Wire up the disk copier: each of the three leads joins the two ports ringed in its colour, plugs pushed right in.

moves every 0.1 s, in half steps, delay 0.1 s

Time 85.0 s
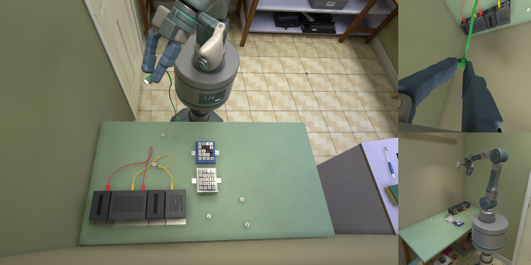C564 R475606338452572449576504435015e529553461

R444592486499490504500
R461600483500490502500
R474604480498488502500
R482606480498486500500
R490610479498486498500
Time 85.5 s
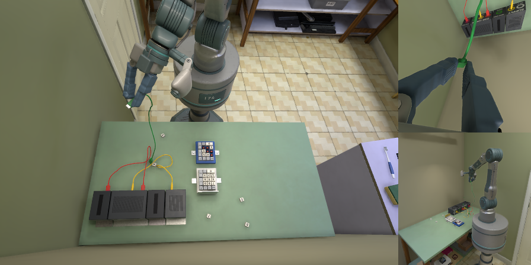C564 R460631333455570444581506442015e527551448

R496604481499486496500
R501574488499490496500
R503540495498494498500
R504522499500496498500
R503522497500496498500
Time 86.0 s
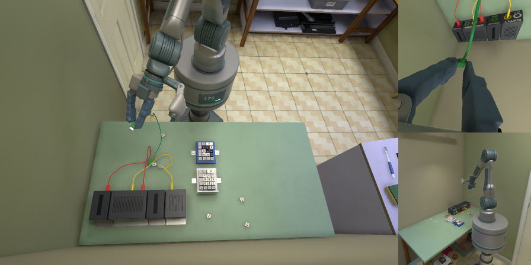C564 R458653328463570439587503450015e519552434

R503524495500496498500
R503524497500496498500
R502520498
R502520498498498500500
R503532495498496500500
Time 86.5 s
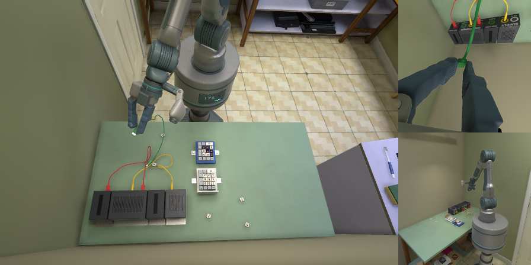C564 R458660326466571439588502453015e516553429

R504558489498492498500
R506584483499488496500
R507594479497486493500
R511594480497484493500
R514592483497484493500
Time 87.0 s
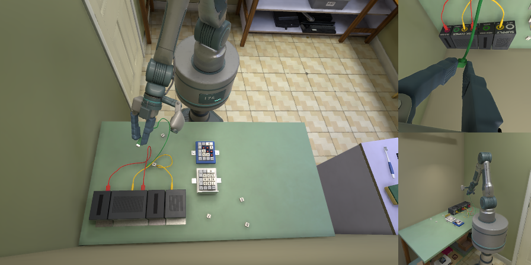C564 R459678322474572435592498461015e506558414

R514592483500484492500
R514594481500482492500
R515594479498482491500
R516592481498482489500
R516592481498482489500
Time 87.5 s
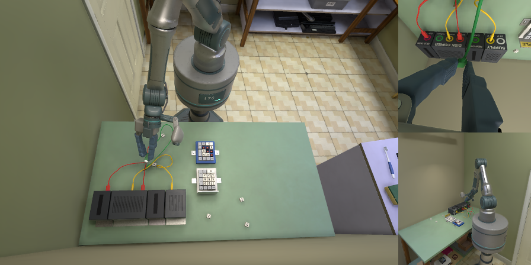C564 R463704315490572432597491476015e491572394

R516592481496480491500
R517590479496480491500
R517586477496480489500
R517580477496482489500
R515572477496482491500
